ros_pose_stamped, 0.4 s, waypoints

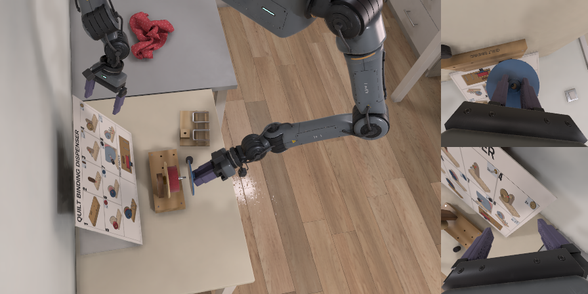R 428 -261 232, 42 -2 -91, 19 -98 11, 94. L 382 98 106, 80 -43 -42, 59 69 41, 28. Base. Camera 836 432 1299, -43 -25 -87, -63 77 9
right_pose: {position: {x: 0.4278, y: -0.2606, z: 0.2320}, orientation: {x: 0.971, y: 0.103, z: 0.212, w: 0.034}}
right_gripper: {position: 0.0940}
left_pose: {position: {x: 0.3816, y: 0.0985, z: 0.1059}, orientation: {x: 0.394, y: 0.745, z: -0.007, w: 0.538}}
left_gripper: {position: 0.0282}
base: {forward: 0.0000, left: 0.0000, turn_left: 0.000}

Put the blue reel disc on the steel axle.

right_pose: {position: {x: 0.4282, y: -0.2603, z: 0.2321}, orientation: {x: 0.971, y: 0.103, z: 0.212, w: 0.034}}
left_pose: {position: {x: 0.3816, y: 0.0933, z: 0.1061}, orientation: {x: 0.380, y: 0.748, z: -0.019, w: 0.543}}
left_gripper: {position: 0.0000}
base: {forward: -0.0001, left: 0.0000, turn_left: 0.000}
